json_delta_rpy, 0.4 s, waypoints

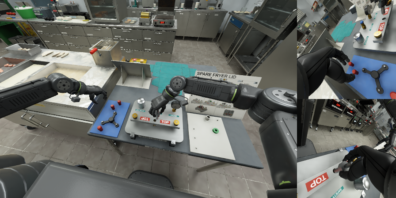R 428 19 975, 0 -1 -100, -50 87 -1, 25, tips 13 21 104, 20 58 105, 5 59 105, -9 36 47, -19 35 42. L 441 350 1004, -1 0 -100, -82 57 1, 35, tips 13 -15 104, 20 -63 106, 5 -63 105, -8 -34 55, -18 -33 50. Base. Camera 130 17 1437, 64 11 -76, 18 -98 0

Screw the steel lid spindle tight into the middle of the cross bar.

{"right": {"position": {"x": -3.7, "y": 9.2, "z": -12.3}, "rotation": {"roll": 0.3, "pitch": -0.1, "yaw": 0.3}, "grip": 0.13, "thumb": {"thumb_x": 2.2, "thumb_y": 22.2, "thumb_z": -7.2}, "index": {"index_x": -1.4, "index_y": -10.9, "index_z": -2.9}, "middle": {"middle_x": -0.3, "middle_y": -11.2, "middle_z": -3.9}, "ring": {"ring_x": -0.2, "ring_y": 0.2, "ring_z": -0.3}, "little": {"little_x": 0.5, "little_y": -0.5, "little_z": 0.4}}, "left": {"position": {"x": 0.0, "y": -1.0, "z": 0.3}, "rotation": {"roll": 0.1, "pitch": 0.0, "yaw": 0.0}, "thumb": {"thumb_x": 0.3, "thumb_y": -0.2, "thumb_z": 0.0}, "index": {"index_x": 0.0, "index_y": -0.3, "index_z": 0.0}, "ring": {"ring_x": 0.0, "ring_y": 0.0, "ring_z": 0.1}, "little": {"little_x": 0.2, "little_y": -0.1, "little_z": 0.3}}}
